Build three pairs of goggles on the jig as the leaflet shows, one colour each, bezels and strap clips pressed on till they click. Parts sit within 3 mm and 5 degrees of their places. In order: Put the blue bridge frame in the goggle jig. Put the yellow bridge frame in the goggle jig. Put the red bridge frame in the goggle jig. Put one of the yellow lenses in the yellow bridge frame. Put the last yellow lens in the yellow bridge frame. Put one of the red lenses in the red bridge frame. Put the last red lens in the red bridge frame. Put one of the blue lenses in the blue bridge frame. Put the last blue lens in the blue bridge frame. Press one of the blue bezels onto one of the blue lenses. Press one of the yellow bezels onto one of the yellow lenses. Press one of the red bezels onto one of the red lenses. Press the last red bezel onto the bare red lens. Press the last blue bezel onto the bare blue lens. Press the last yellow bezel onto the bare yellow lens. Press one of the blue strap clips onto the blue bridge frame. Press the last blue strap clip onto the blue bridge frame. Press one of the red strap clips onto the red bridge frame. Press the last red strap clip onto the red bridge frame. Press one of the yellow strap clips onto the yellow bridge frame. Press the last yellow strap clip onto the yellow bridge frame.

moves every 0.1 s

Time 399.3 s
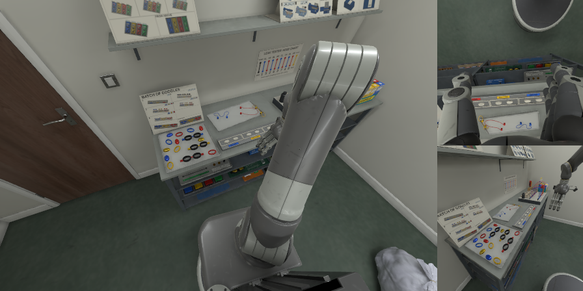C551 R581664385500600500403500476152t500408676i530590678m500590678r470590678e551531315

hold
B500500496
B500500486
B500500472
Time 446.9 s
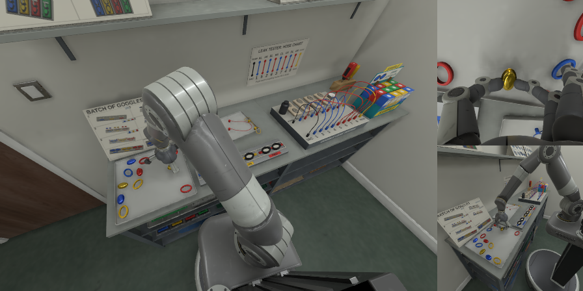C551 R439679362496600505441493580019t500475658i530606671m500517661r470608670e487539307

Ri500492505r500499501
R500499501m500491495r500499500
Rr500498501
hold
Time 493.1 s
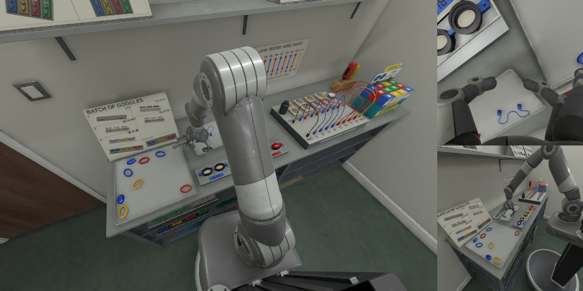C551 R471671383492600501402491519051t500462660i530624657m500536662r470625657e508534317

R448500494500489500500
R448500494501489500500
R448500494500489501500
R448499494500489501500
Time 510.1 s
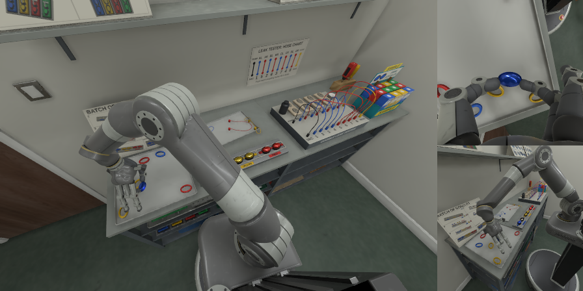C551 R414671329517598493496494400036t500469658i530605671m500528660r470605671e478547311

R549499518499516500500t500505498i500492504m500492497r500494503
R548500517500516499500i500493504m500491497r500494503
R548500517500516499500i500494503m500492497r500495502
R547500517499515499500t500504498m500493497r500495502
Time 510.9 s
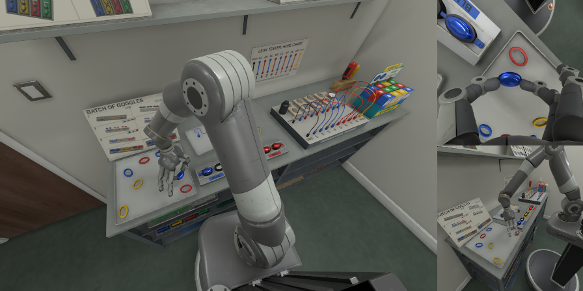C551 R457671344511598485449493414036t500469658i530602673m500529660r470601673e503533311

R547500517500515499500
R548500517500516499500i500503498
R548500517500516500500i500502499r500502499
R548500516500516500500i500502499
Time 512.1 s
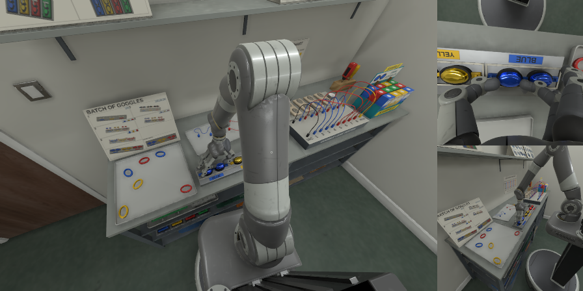C551 R504676361501598481409493459036t500469658i530607670m500529660r470606670e522530316

hold
hold
R500501500
R500502500
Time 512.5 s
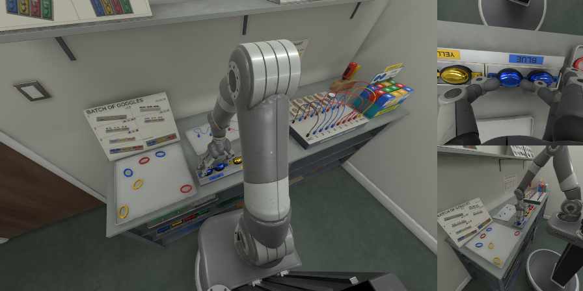C551 R504676361502598481409493458036t500469658i530607670m500529660r470606670e521530316

R500503500500499500500
R499503500
R500503500
R500503500
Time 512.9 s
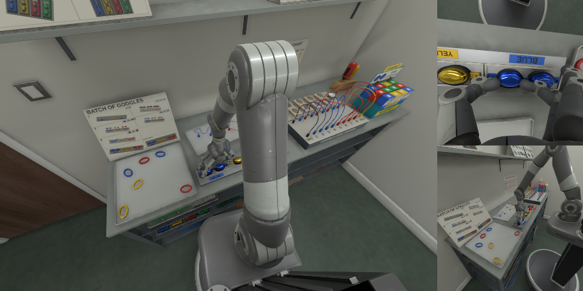C551 R504677361502598481410493458036t500469658i530607670m500529660r470606670e521531317

hold
hold
hold
Rt500502499m500497499
Rt500501500m500499500
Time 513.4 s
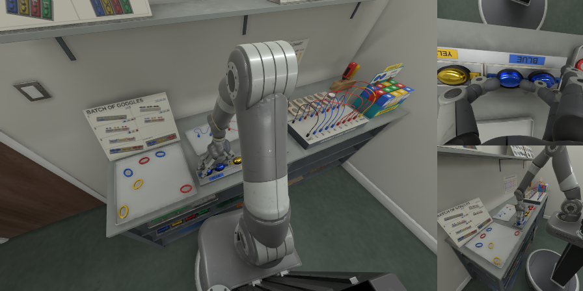C551 R504678361502598481410493458036t500469658i530607670m500529660r470606670e521531317

R500499500t500499500m500501500
Rt500497500m500502500
Rt500496500m500504500
Rt500494501i500507495m500506501r500508495
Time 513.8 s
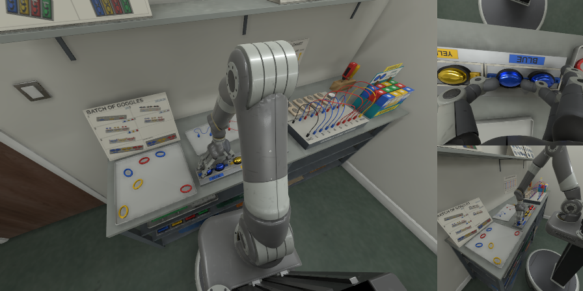C551 R504677361502598481410493458041t500466658i530607670m500531660r470607670e521531317

Ri500512492r500513491
Ri500513491r500513490
Rt500499500i500510492r500510492
Ri500507495r500507495
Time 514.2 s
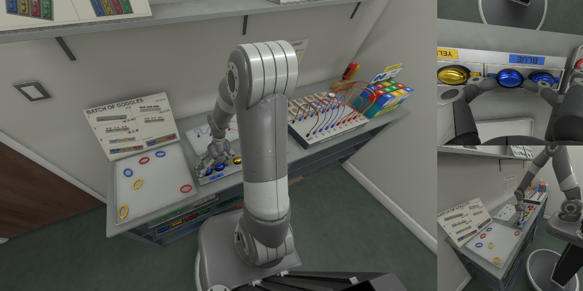C551 R504677361502598481410493458049t500463659i530621660m500535661r470621660e521531317

hold
Ri500503498r500502498
R499498500
R495490500
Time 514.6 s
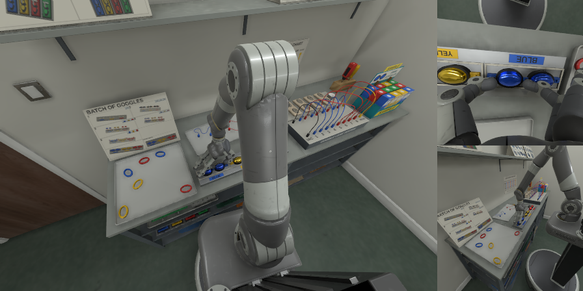C551 R504677361502598481410493458048t500463659i530625657m500535661r470624657e521531316

R487483499
R471485498501498501500
R456492498502496501500
R449497498502495501500
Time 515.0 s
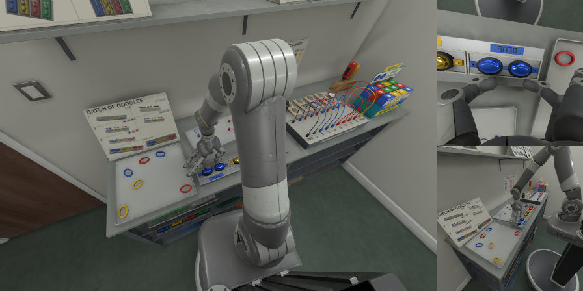C551 R489671360502599483412494454048t500463659i530625657m500535661r470624657e518529313

R450499498501495501500
R450499498501495501500
R450499498502495501500
R449500497502495502500
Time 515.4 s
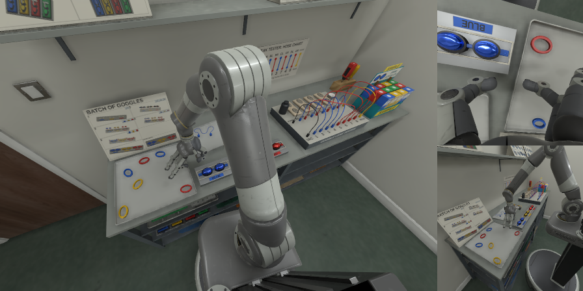C551 R466671359502599485415494447048t500463659i530625657m500535661r470624657e510532314

R450500497502496502500
R451500497502496502500
R450499498502495502500e476511501
R450499498502495502500
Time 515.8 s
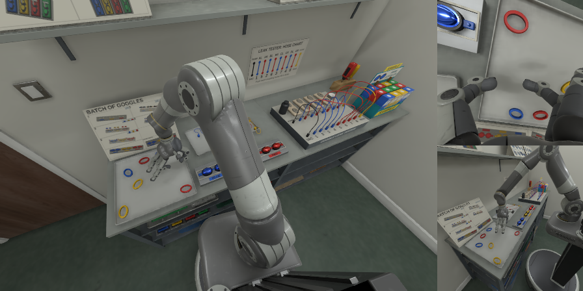C551 R444671358501599488420494441048t500463659i530625657m500535661r470624657e500537316

R450500497502495502500
R450500497502495502500
R450500498502496502500
R450500498501496502500
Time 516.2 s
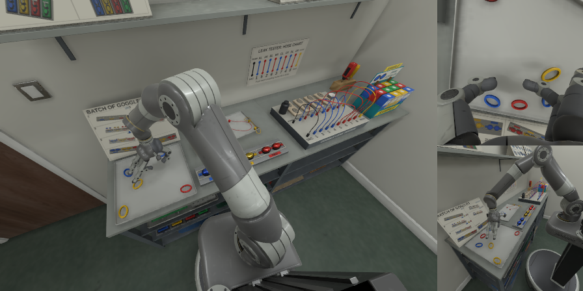C551 R421671357500600490424494435048t500463659i530625657m500535661r470624657e489544317

R450500498501495502500
R450501498502495502500
R450501497502495502500
R451503497502495502500
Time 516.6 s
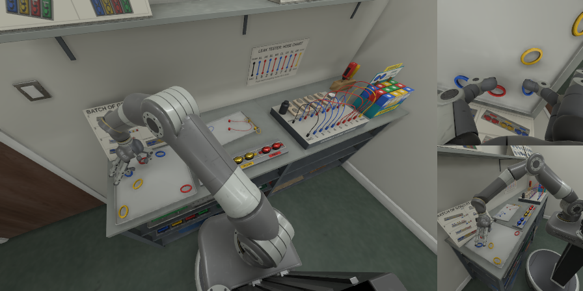C551 R398671355499600492429493429048t500463659i530625657m500535661r470624657e477554319

R452506498502496502500
R456510498502496502500
R463513499502495502500
R477515499501496502500
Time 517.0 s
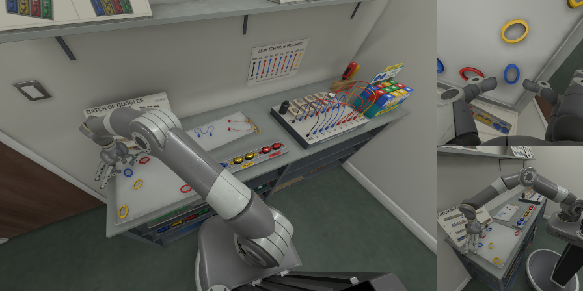C551 R380676355498600494435494425048t500463659i530625657m500535661r470624657e465568319

R489514500501497502500
R497508501
hold
hold
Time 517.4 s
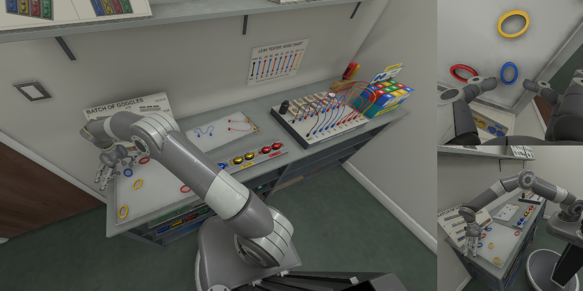C551 R378679355496600495436494423048t500463659i530625657m500535661r470624657e463571319

hold
R500500500
hold
R500504500t500501500m500498500
R501510500t500503499i500498502m500495498r500497503
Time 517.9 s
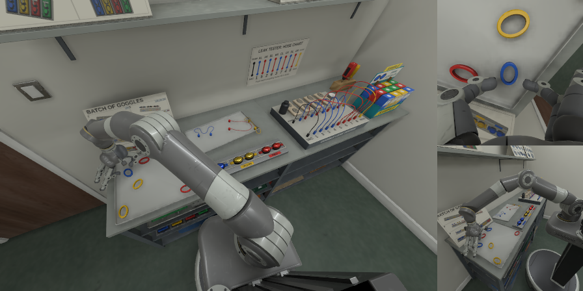C551 R378680355496600495436494423048t500463659i530625657m500535661r470624657e463572319

R501513500t500501500i500500499m500499500r500500501
R501512500t500503499i500499501m500496498r500497503
R501509500t500501499i500502498m500501500r500501499
R500507500i500504496
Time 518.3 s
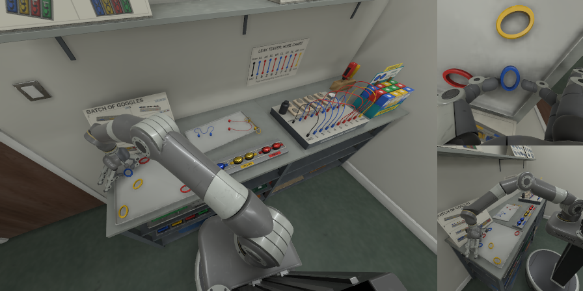C551 R379685355496600495436494423042t500465658i530622659m500531660r470622659e462574320

R500504500i500503497
R500502499i500503497
hold
R500500500
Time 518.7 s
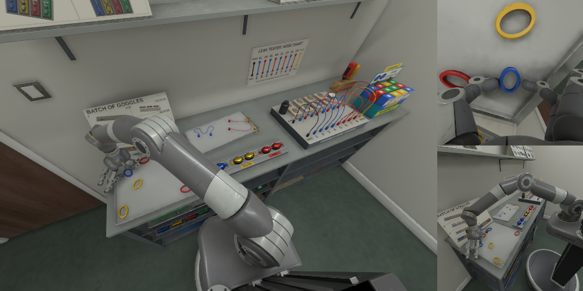C551 R379686354496600495436494423044t500466658i530622659m500533660r470624657e462574320

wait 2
Rt500505500i500503497m500496500
Rt500506500m500495500
Rm500495500
Rt500504500i500503497m500495500
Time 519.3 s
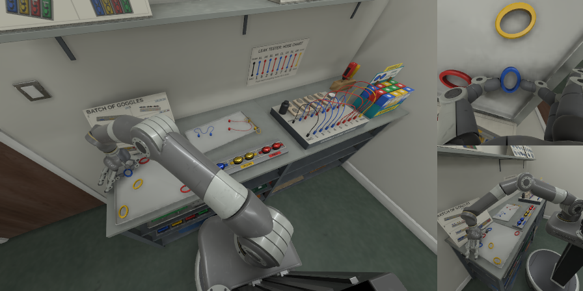C551 R379686355496600495436494423036t500470658i530622660m500529660r470624657e462574320

Rt500499500m500499500
Rt500500499i500502498m500496498r500498502
Rt500501499i500499501m500495498r500494505
R501497500t500503499i500497502m500495498r500493506
R501493500i500497502r500492506
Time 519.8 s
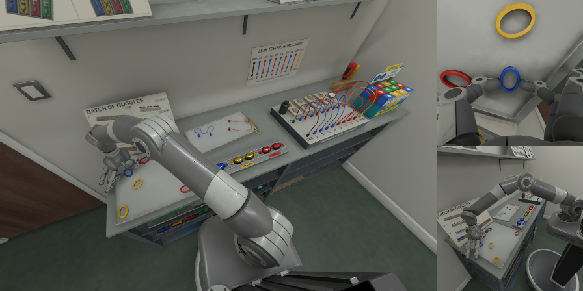C551 R379686354496600495436494423034t500470658i530619662m500527660r470620661e462574320

R500489500t500504499i500497502m500495499r500492506
R500487500i500493505m500494498r500492506
R500486500t500505498i500492506m500493498r500492505
R500487500i500492505m500492497r500492505
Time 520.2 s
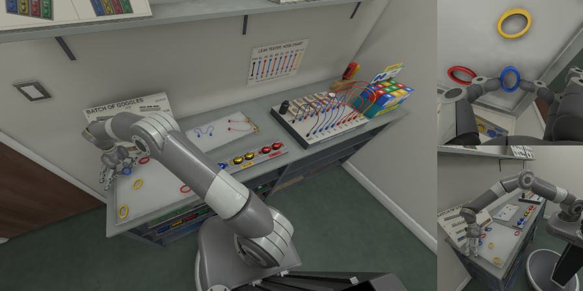C551 R379680354496600495436494423033t500470658i530612667m500527660r470610668e463571319

R500492500i500492505r500492505
R500497500t500506498i500492505r500492505
Ri500492505r500492504
hold
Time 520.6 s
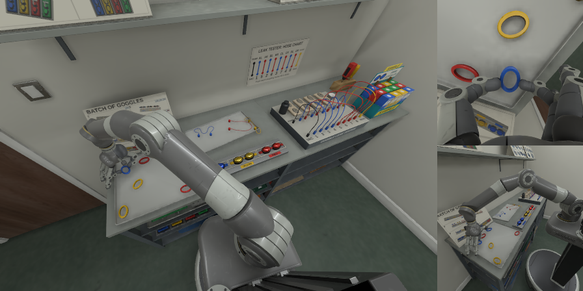C551 R379678354496600495436494423033t500470658i530603673m500527660r470601674e463570319

R501499500500501500500i500496502r500496502
R507491500500504500500r500496502e504488495
R515483500500507500500
R527483501500512500500i500498501
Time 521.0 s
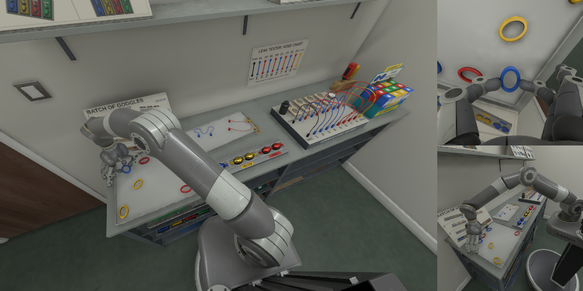C551 R382675355496600495432494427033t500470658i530599675m500527660r470595676e466566317

R537489502500517500500
R542493502500519500500
R542495501499518500500
R542498502499518500500
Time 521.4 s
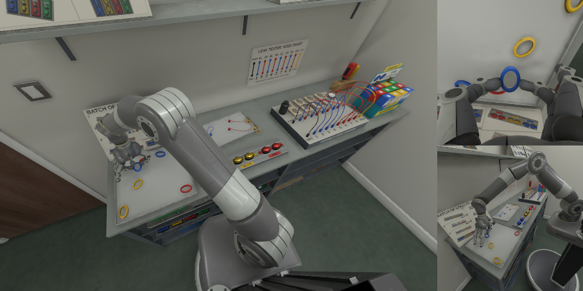C551 R399671356494600497415493449033t500470658i530598676m500527660r470595676e477551315

R542499502500519499500
R543499502500518499500
R542499501500518499500
R542500502499518499500
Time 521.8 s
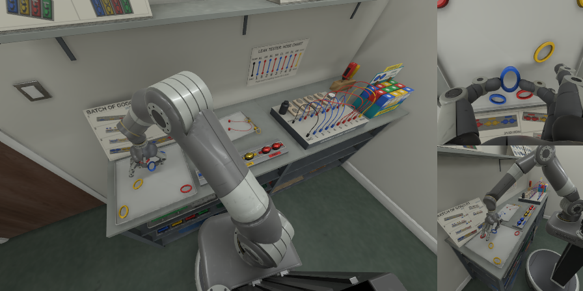C551 R418671356493600499403493476033t500470658i530597676m500527660r470595676e486542311

R542500501499518500500
R543500502500518500500
R542499502500518499500
R541500501500518499500e514488488
